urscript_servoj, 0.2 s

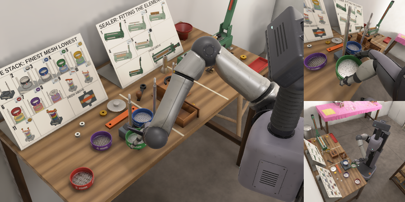R joints 127 3 45 110 89 82 16, 486 -47 105, 55 0 -83, -1 -100 -1, 74, tips 13 -4 105, 20 83 105, 5 82 105, -9 36 47. Torso joints 701. Base. Camera 89 766 1054, 30 -70 -65, -92 -40 1
servoj([2.2112, 0.0478, 0.7789, 1.9116, 1.5462, 1.4313, 0.2812])
rq_move(21)
set_thumb([0.013, -0.004, 0.105])
set_index([0.020, 0.083, 0.105])
set_middle([0.005, 0.082, 0.105])
set_ring([-0.009, 0.036, 0.047])
set_torso([0.701])
set_base([0.000, 0.000, 0.0000])

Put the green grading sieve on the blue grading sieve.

servoj([2.3165, 0.1963, 0.7265, 2.0110, 1.5983, 1.4728, 0.2767])
rq_move(67)
set_thumb([0.014, 0.031, 0.104])
set_index([0.018, 0.064, 0.106])
set_middle([0.005, 0.066, 0.104])
set_base([0.000, 0.000, 0.0006])
